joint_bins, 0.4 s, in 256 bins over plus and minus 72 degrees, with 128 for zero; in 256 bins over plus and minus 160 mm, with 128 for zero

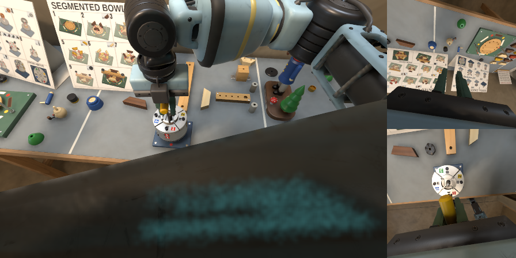R joints 100 18 -82 108 90 -97 -77, 376 -20 193, -1 1 -100, -22 -97 -1, 18. L joints 146 77 -118 122 81 -71 25, 467 380 315, 58 -1 -82, 30 94 19, 21. Torso joints 495. Base. Head -15 60. Camera 107 -17 543, 48 -13 -87, -26 -97 0

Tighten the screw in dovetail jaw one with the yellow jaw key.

129 126 127 128 128 128 54 0 128 128 128 128 128 128 128 50 128 128 128 128 128 128
